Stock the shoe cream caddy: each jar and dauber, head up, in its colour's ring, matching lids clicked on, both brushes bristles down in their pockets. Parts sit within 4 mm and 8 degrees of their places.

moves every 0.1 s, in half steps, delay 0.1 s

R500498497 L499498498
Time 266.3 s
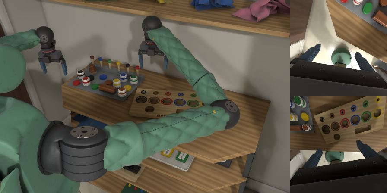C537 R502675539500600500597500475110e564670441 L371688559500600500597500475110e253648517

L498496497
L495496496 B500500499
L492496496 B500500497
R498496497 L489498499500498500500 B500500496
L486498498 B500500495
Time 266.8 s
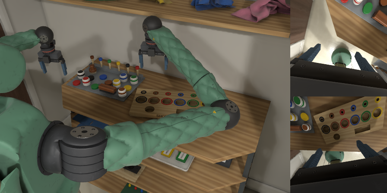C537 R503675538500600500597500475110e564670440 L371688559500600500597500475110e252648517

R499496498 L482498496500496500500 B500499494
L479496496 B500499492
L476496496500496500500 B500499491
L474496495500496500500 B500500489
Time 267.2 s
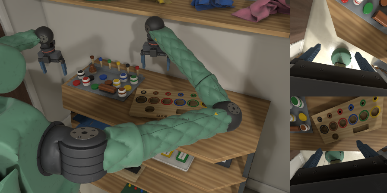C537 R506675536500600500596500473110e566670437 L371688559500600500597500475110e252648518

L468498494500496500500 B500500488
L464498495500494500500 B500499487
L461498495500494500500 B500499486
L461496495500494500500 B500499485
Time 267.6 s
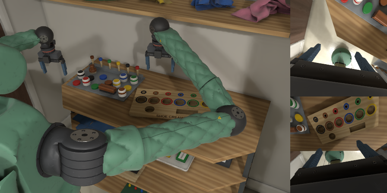C537 R511675532500600500595500469110e568670430 L371688559500600500597500476110e252648518

L458496495500494500500 B500499484
L452498494500492500500 B500499483
L451498492501492502500 B500499482
L450498494501492502500e468498474 B500499481
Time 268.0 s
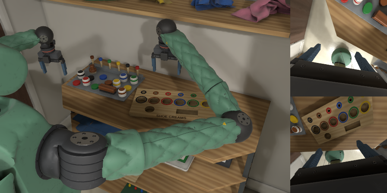C537 R519675525500600500594500465110e571670421 L371688559500600500597500476110e252648519

L447496493500492500500e466492473 B500499480
L445496492500492500500 B501499479
L441498492500492500500 B501498478
L442494494500492500500 B500498477
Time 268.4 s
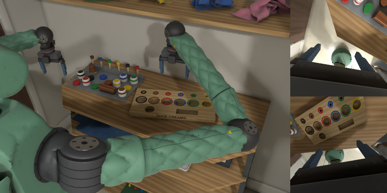C537 R528675517500600500592500460110e574671410 L371688559500600500597500475110e252646519

L438498492500490500500 B500499477
L439496489500490500500 B500499477
L433496491500490500500 B500498475
L434498493500490500500 B500498475
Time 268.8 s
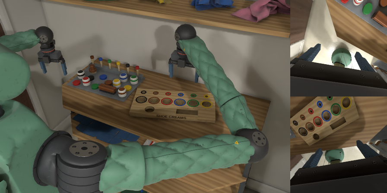C537 R538674507500600500589500454110e577671397 L371688559500600500597500476110e251646519

L435496492500490500500 B500499475
L433496491500490500500 B500499475
L433496491501490502500 B500498474
L430496491501490502500e457490457 B500498473
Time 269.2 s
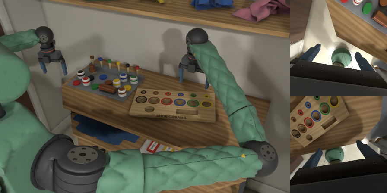C537 R547675496500600500585500448110e578671383 L371688559501600500597499475110e251646518

L431496490500490500500 B500499473
L431496490500490500500 B500499474
L427500491498490501500 B500498473
L430496491498490501500 B500498474
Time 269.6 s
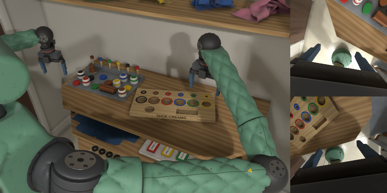C537 R557675483500600500581500441110e579671368 L371689559500600500597500475110e252643517

L433496491500488500500 B501498474
L430496491500488500500 B501499473
L430498491501490502500 B500499473
L433496491501490502500 B500498475
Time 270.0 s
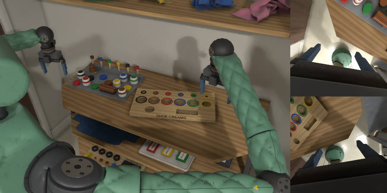C537 R566675470500600500576500435110e578671353 L371688559500600500597500475110e253642516

L431496490500490500500 B500498475
L434496490500490500500 B500499475
L437496491500490500500 B500499475
L437496493500490500500e463500455 B500498476
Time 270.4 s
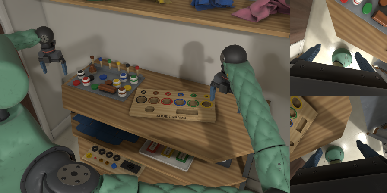C537 R572674456500600500571500430110e577671340 L372688559500600500597500475110e253639513

L437496493500490500500 B500498476
L440496491500492500500 B500499477
L443496491500492500500 B500499478
L442498494500492500500 B500499479
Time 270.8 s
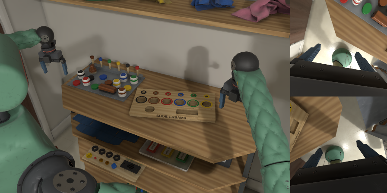C537 R578674443500600500566500425110e575671327 L372688559500600500597500475110e254639511

L445498494501492502500 B500499480
L447498493501492502500 B500499480
L451496492500492500500e477502467 B500499481
L454496493500492500500 B500499482
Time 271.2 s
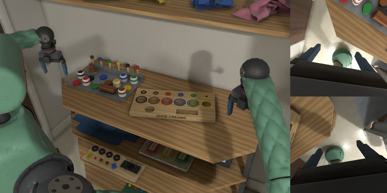C537 R582674432500600500562500422110e572671316 L372689559500600500597500475110e256638509

L457496493500494500500 B500499483
L458498495500494500500 B500499485
L462496494500494500500 B501499486
L465496494500494500500 B501499487
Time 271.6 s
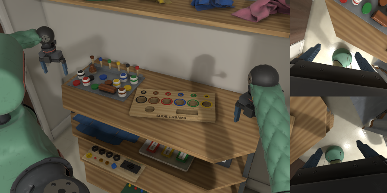C537 R585675423500600500558500419110e570670308 L372688559500600500597500475110e257637507

L468496494 B500499487
L471496495500496500500 B500499489
L474496495500496500500 B500499490
L476496496500496500500 B500500492
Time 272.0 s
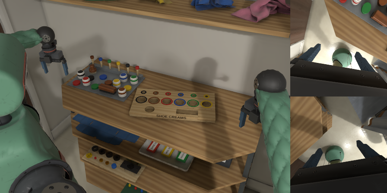C537 R587674416500600500555500417110e568670302 L372688559500600500597500475110e258636505

L480498497e495506494 B500500493
L483498498500498500500 B500500494
L488498497 B500499495
L492496496501498502500
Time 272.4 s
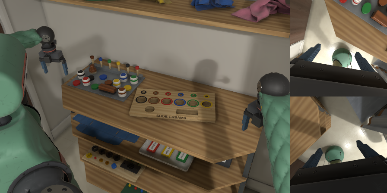C537 R588674412500600500554500416110e567671298 L372689559500600500597500475110e258637504

B500500499
L498496497
hold
hold
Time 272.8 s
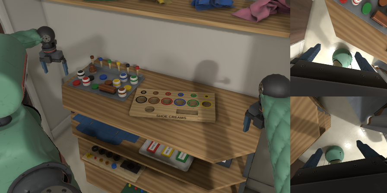C537 R588675411500600500553500415110e567671298 L372688559500600500597500475110e258636504

hold
hold
L516514488500500500460
L534536479500498500460
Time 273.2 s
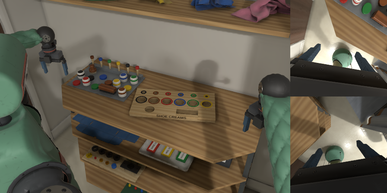C537 R588674411500600500553500416110e567671298 L373689559500600500597500475102e259636505

L555560470500498500460
L569568472500496500480e546506566
L582560495e563512585
L592542527502498499500e581514599
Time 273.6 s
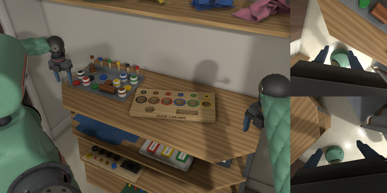C537 R588675411500600500553500416110e567671298 L387702555499600500597501477061e267637516

L596528552502498499500e592518603
L596522562
L594520566502498499500
L590522564502496499500
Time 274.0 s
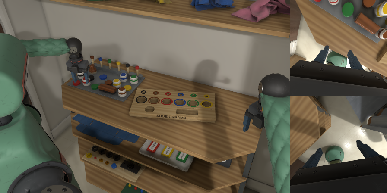C537 R588675412500600500554500416110e567670298 L406709567499600500598501478061e285640535

L590524564
L591526566
L591528566502498499500
L590530564
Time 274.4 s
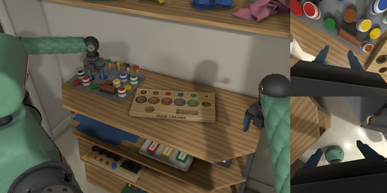C537 R588675411500600500553500416110e567670298 L425715581500600500598500480061e304643549

L587532564502498499500
L584534559
L568536549e592520540
L546532533e569514527
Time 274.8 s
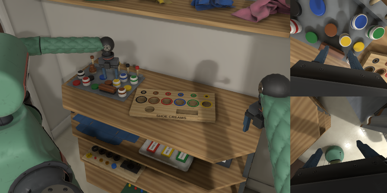C537 R588675411500600500553500416110e567670298 L443723593500600500598500481061e322648558

L521516517e539508515
Le522502508
hold
hold
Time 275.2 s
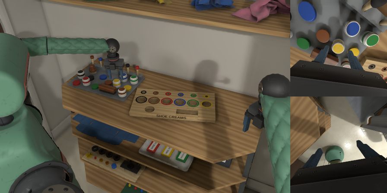C537 R588674411500600500554500416110e567670297 L445725596500600500598500481061e325648559

L498508497
L498520497
L499530498
L499534498
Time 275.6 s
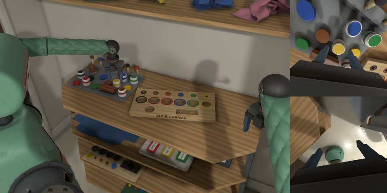C537 R588675411500600500553500415110e567670298 L445729596500600500598500481061e326649559

L499530498
L499518496
hold
hold
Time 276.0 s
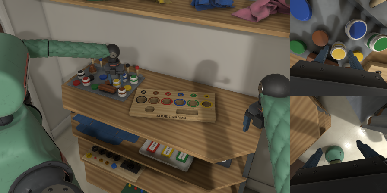C537 R588674411500600500553500416110e567670298 L445734595500600500598500481061e326650559

L499496498
L499496498500500500479
hold
hold
hold
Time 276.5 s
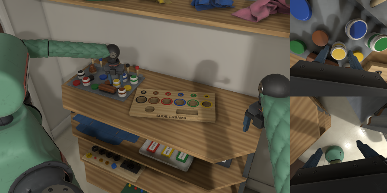C537 R588675411500600500553500416110e567670298 L445734596500600500598500481046e326650559

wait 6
L499494496
L499492496
hold
hold
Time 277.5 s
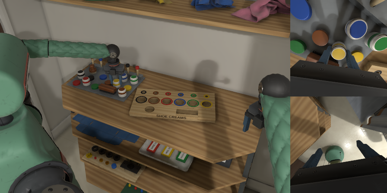C537 R588675411500600500553500416110e567670298 L445734595500600500598500481046e326650559

hold
L500488497
L504478495
L522462486
L547452476
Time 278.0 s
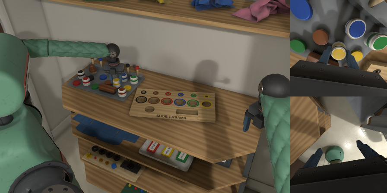C537 R588674411500600500553500416110e567670298 L445732595500600500598500481046e327649559

L577458463
L594472455
L603480451
L603482451
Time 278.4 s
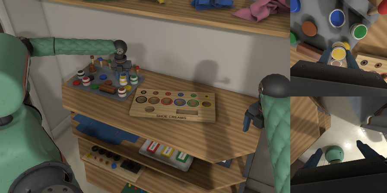C537 R588675411500600500553500415110e567670298 L462725587500600500598500481046e340651563

L604484448e607506521
L605486446
L605486446
L602490449
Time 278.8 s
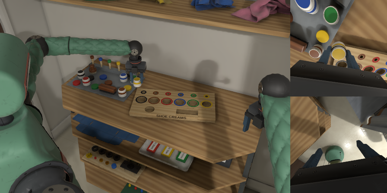C537 R588674411500600500554500416110e567670298 L483723577500600500598500481046e360652567

L600490450
L605490449e617508501
L606492448
L605492449
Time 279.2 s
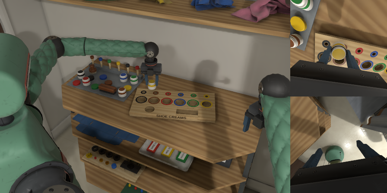C537 R588675411500600500554500416110e567671298 L504722568500600500598500481046e380653567

L604494448
L602494449e619510481
L606496448e627508475
L605496449e624506470
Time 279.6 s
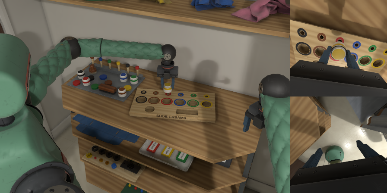C537 R588675411500600500553500416110e567670298 L526721557500600500598500481046e402654564

L605498449
L602498452
L602500449
L602500449
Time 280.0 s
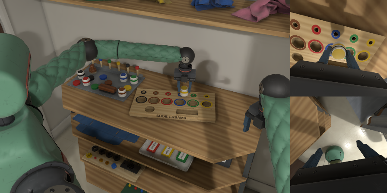C537 R588675411500600500554500416110e567670297 L548722547500600500598500481046e424656557

L603500451e622508441
L594504455e610510440
L573514464e592514446
L543526477
